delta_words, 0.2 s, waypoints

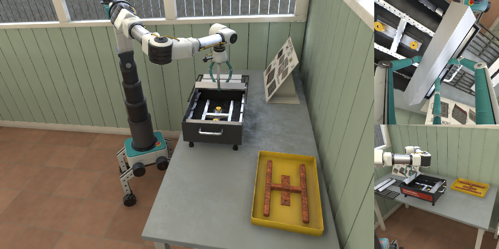R 121 721 1405, 1 100 8, 21 -8 97, 66, tips 0 -48 199, 30 19 199, -29 19 199. Base. Camera 908, -5 57 82, 100 9 0

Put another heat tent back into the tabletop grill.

R down 4 near 1 tipaway 0 close 16t500524497i497484498m502484498 B500500500
